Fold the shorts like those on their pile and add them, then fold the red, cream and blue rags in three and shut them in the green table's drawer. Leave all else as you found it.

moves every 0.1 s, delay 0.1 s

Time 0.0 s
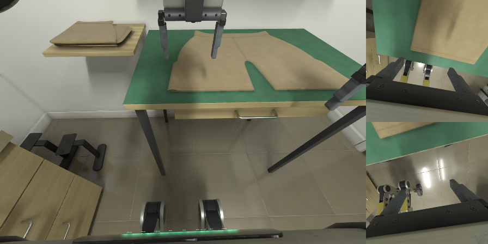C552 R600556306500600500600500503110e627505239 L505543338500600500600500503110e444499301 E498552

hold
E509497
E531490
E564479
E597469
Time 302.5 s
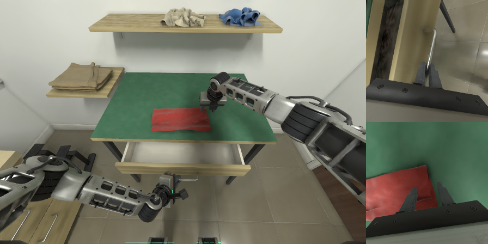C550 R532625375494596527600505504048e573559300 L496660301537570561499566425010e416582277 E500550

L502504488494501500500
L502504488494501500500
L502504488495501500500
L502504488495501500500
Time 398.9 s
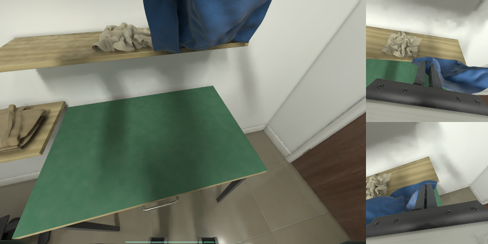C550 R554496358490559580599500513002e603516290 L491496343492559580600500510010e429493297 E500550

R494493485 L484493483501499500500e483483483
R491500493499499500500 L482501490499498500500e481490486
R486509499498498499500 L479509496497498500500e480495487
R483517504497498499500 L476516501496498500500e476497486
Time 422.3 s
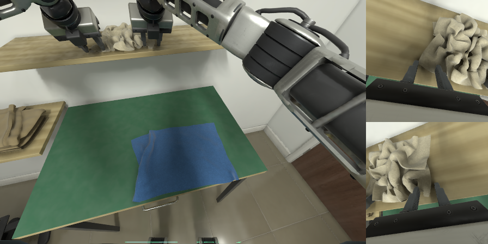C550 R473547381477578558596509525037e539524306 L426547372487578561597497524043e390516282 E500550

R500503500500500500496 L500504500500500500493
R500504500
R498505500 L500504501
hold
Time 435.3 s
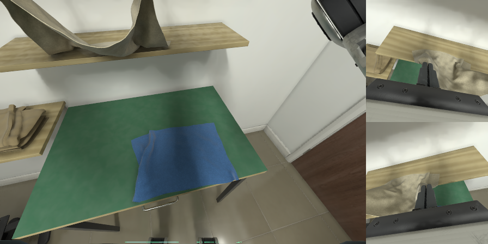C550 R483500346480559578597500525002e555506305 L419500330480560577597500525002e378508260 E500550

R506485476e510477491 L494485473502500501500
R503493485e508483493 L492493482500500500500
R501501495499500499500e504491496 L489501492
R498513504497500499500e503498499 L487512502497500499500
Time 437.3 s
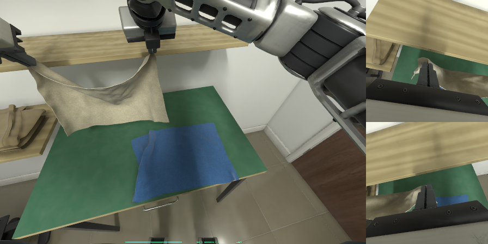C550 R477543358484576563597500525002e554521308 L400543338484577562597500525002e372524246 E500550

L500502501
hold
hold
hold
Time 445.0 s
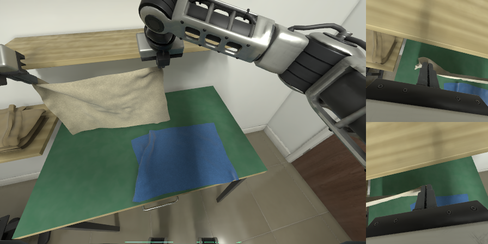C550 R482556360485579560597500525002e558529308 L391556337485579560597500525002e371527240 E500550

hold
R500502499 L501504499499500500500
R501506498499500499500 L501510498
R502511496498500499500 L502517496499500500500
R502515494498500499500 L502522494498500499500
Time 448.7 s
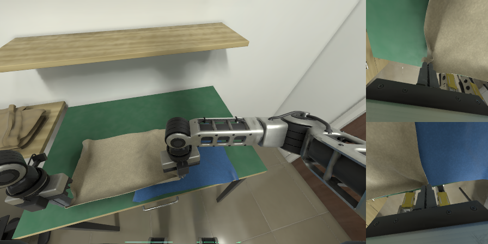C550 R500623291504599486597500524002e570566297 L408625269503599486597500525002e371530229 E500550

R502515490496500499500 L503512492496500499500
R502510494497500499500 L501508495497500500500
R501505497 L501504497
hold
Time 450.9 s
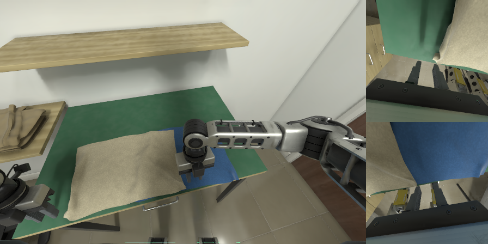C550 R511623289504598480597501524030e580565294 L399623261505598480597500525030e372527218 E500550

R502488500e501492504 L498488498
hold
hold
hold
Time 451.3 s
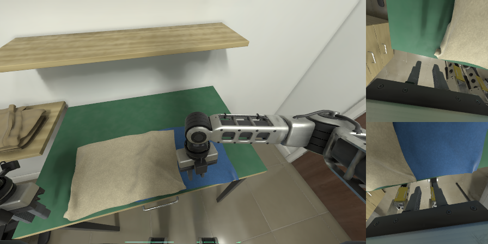C550 R512618289505598480597500524030e581563295 L398618260505598480597500525030e373526214 E500550

R499500499
hold
R500500500 L500501500
hold
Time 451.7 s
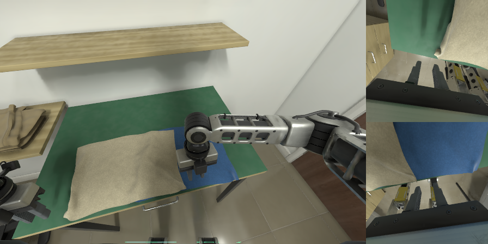C550 R512618289505598480597500524030e581563295 L398618260505598480597500525030e373526214 E500550

hold
hold
B497500502
B488500507
B474500515
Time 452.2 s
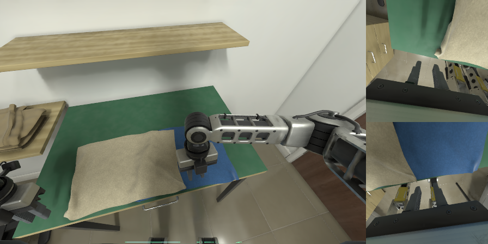C550 R512618289505598480597501524030e581563295 L398618260505598480597500525030e373526214 E500550

B460499523
B449499530
B442498534
L500500499 B438498537
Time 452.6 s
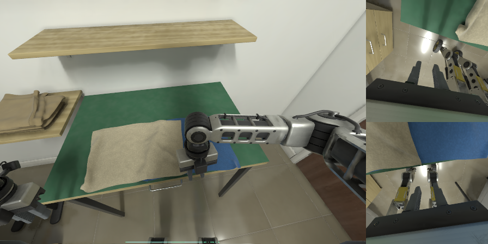C550 R512618289505598480597501524030e582563297 L398618260505598480597500525030e373526219 E500550

B437498537
B439498536
R499500500 B445498533
B454498528
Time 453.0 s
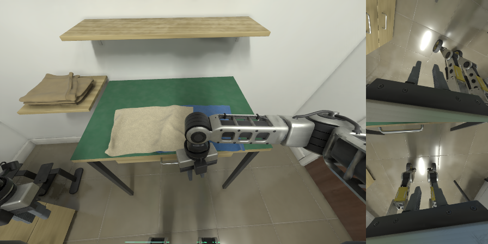C550 R512618289505598480597500524030e582563297 L398618260506598480597500525030e373526219 E500550

B465499522
B477500514
R501500501 L500500502
hold
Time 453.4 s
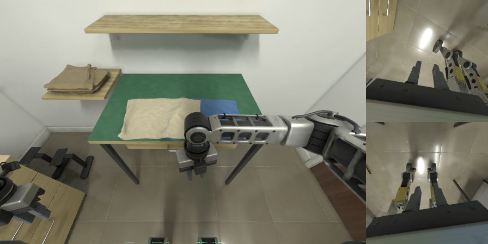C550 R512618289505598480597500524030e581563296 L398618260505598480597500525030e374526215 E500550

R501501502
hold
hold
hold
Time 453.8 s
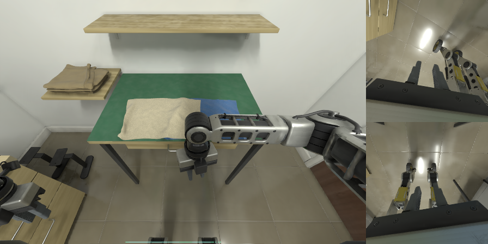C550 R512618289505598480597500524030e581563295 L398618260505598480597500525030e373526214 E500550

hold
R500501501502499500500
R500502501504497500500
R499504502506494501500
R499505503509492501500
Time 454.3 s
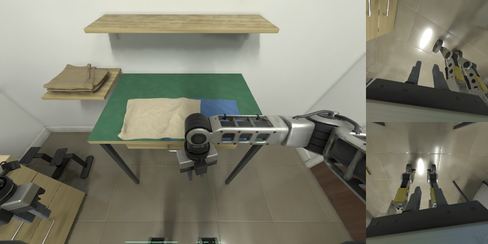C550 R512619289505598483597500526030e581563295 L398618260505598480597500525030e373526214 E500550

R499506503510491501500
R499506504511490501500
R499507504512490501500
R498507504512490501500
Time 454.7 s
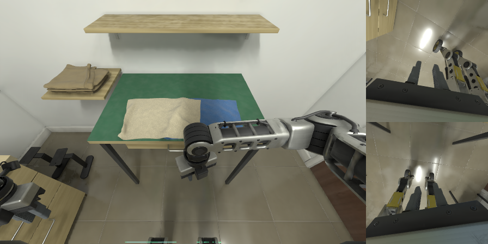C550 R512621291505600497592497538030e581563295 L398618260505598480597500525030e373526214 E500550

R498508505511490501500
R499508505511490501500
R499508505512490501500
R499507505512490501500
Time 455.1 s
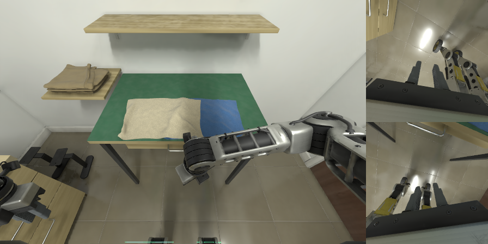C550 R511624293502599515586490551030e581563295 L398618260505598480597500525030e373526214 E500550

R498507506511490501500
R498508506511490501500
R498508506512491502500
R499508505512490502503
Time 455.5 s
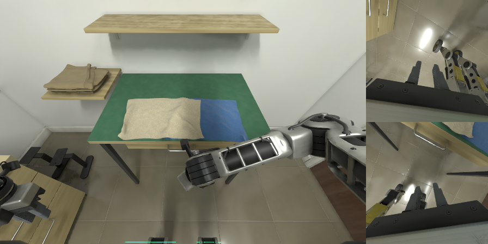C550 R510627295497595531578482560030e581564295 L398618260505598480597500525030e373526214 E500550

R499508506511490501500e501500500
R498508506511490501500e500499501
R497507507512490501500
R498507506512490501500
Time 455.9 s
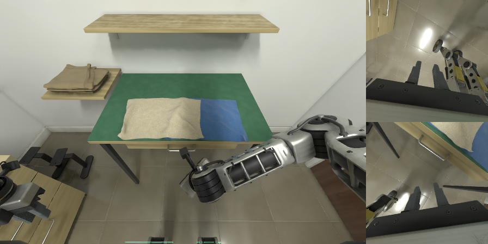C550 R509631298490588546569473567033e581564294 L398618260505598480597500525030e373526214 E500550

R499508505511490501500
R499508506511491501500
R499508506512491499500
R499509506512492497500
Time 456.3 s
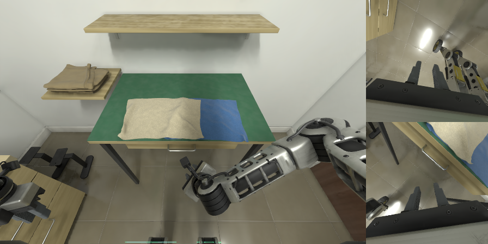C550 R509634300481579558559462571033e582565293 L398618260505598480597500525030e373526214 E500550

R499509507512492495500
R500510508512493494500
R500510508512493494500e497513492
R500510508512493494500e501516487
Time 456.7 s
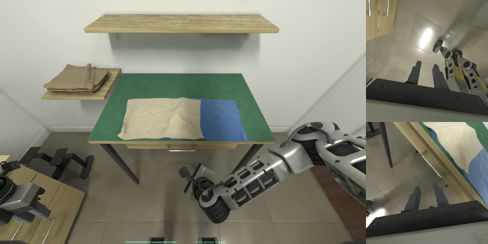C550 R508638303478569569548446569033e579568292 L398618260505598480597500525030e373526214 E500550

R501511509512493493500e501516487
R500511510512493494500e500514488
R499511510512493494500e500514487
R499511511512493494500e500513487
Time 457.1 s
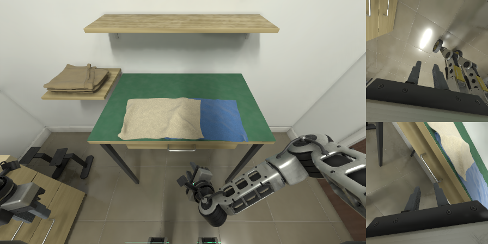C550 R508643307476558578535430563033e580575287 L398618260505598480597500525030e373526214 E500550

R499511512512493494500e499513488
R499511513512493494500e498512489
R499511513512493494500e496509492
R500510514512493494500e495508493
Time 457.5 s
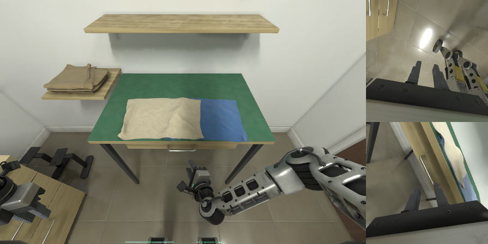C550 R508647312472545585522417552033e579580282 L398618260505598480597500525030e373526214 E500550

R500510515512493494500e495509492
R499511516512493494500
R499510517512493494500
R498509518511493494500e490506497
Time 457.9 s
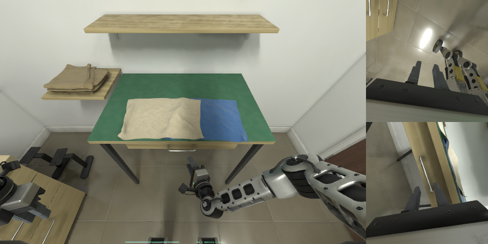C550 R507652319467532589510408537033e576584279 L398618260505598480597500525030e373526214 E500550

R497508520509495495500e490507495
R495508522506497497500e488506497
R493506520
R494504517500500499500
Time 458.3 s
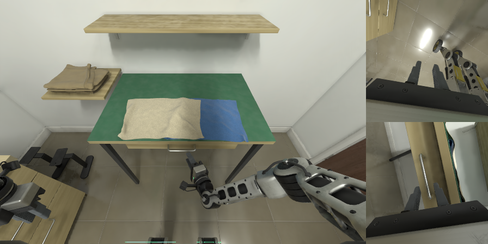C550 R506656327462523590500403525033e571586278 L398618260505598480597500525030e373526214 E500550

R496502509
R499501503
hold
hold
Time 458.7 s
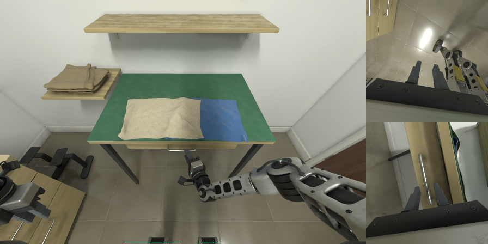C550 R504657332462523590500403524033e569587278 L398618260505598480597500525030e373526214 E500550

R497502507
R494504515500500500497
R492504518
R493504516
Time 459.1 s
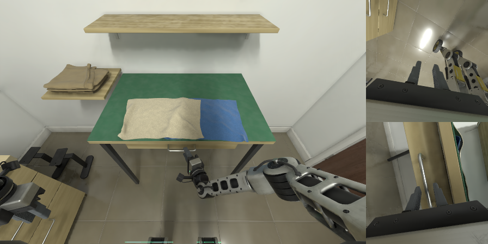C550 R503658336462523590500403524030e566587279 L398618260505598480597500525030e373526214 E500550

R496502510
hold
hold
R500501500500500500470
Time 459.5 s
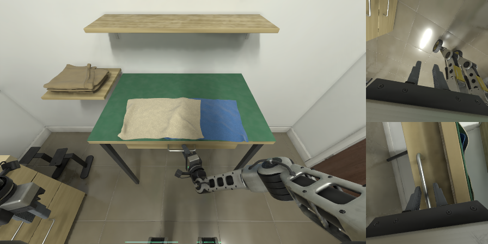C550 R501659339462523590500403524030e562587279 L398618260505598480597500525030e373526214 E500550

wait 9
R499498501
hold
R499497501
hold
hold
R499497498
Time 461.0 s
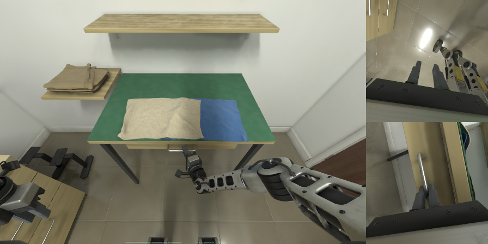C550 R501659339462523590499403525010e562587278 L398618260505598480597500525030e373526214 E500550

R499497495500500501500
R499497489
R499497483499500501500
R499497480498500501500
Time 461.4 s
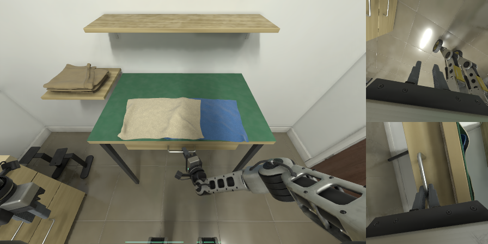C550 R501659336462524589500403526010e563588278 L398618260505598480597500525030e373526213 E500550

R499497480498500501500
R499497480498499501500e508498500
R499497479497499501500
R499497479495500501500
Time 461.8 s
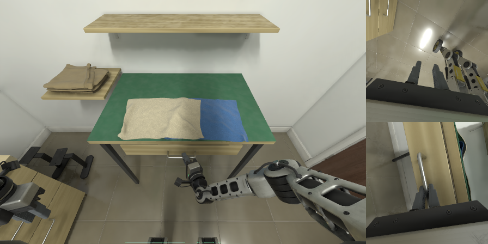C550 R501659328462527588500404529010e567588277 L398618260505598480597500525030e373526213 E500550

R499497479493500501500
R499497478491499501500
R499498478490499501500
R499498478489500501500
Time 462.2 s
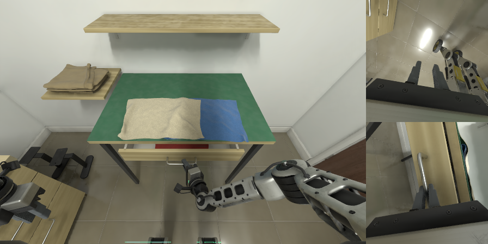C550 R501660320462538584499409541010e571587277 L398618260505598480597500525030e373526214 E500550

R499498478489500501500e511494503
R500494477489499501500
R500495477488499501500
R499499479487500501500
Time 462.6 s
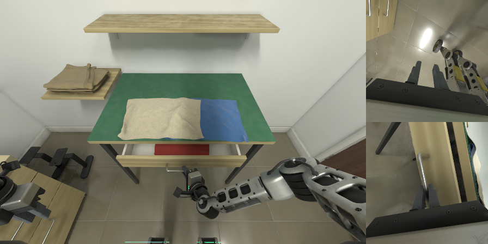C550 R501660310462553576499417556010e576585277 L398618260505598480597500525030e373526213 E500550

R500495477487500501500
R500495474486500501500
R500495475487500501500e507494504
R500495478488500501500e504494505
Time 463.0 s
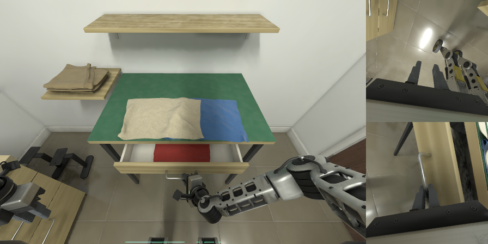C550 R501661302462567564499430572010e580583278 L398618260505598480597500525030e373526214 E500550

R501495476488500502500e505495502
R501495475488500502500
R501496476489500501500
R501496476490500501500
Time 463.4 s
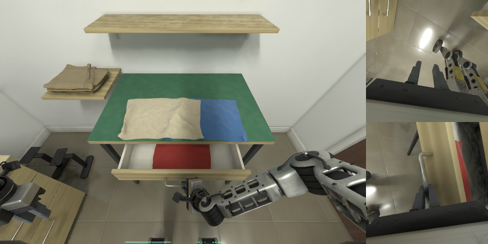C550 R501661293462577551499444583010e581581280 L398618260505598480597500525030e373526214 E500550

R501496476490500501500
R501497476490500501500
R501497479491500501500
R501498483493500501500e500500501
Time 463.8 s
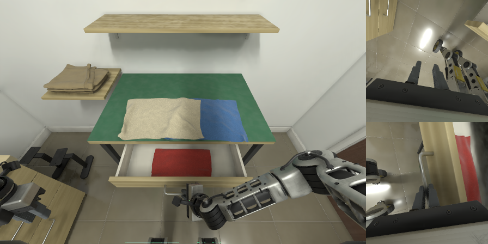C550 R501661285462584540499457590010e583580280 L398618260505598480597500525030e373526214 E500550

R501498488496500501500e499500501
R501500494498500501500
hold
hold
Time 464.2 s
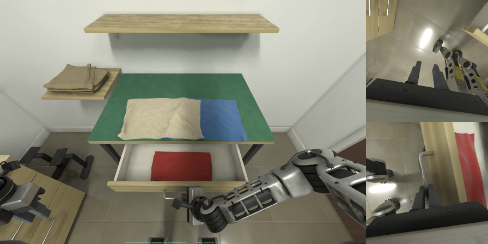C550 R501661281462585536499461592010e583580281 L398618260505598480597500525030e373526214 E500550

hold
R501496499500500500500
hold
hold
hold
R501496499
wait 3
R500500500500500500516
hold
